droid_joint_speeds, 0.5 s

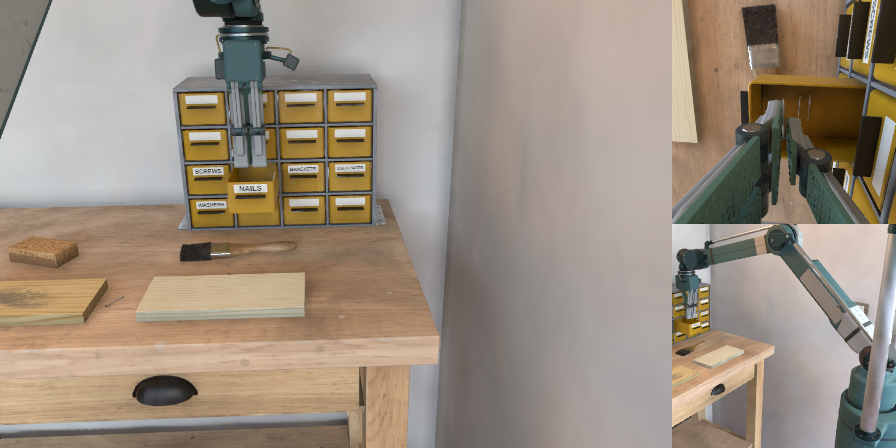R joints 5 51 105 0 94 -96, 1091 -101 183, -7 0 -100, 100 1 -7, 4. Torso joints 186. Camera -25 -220 480, 93 -3 -37, -4 -100 -1

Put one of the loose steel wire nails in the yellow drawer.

[0.00, 0.03, 0.13, 0.00, 0.00, 0.00, 1.00, 0.000]
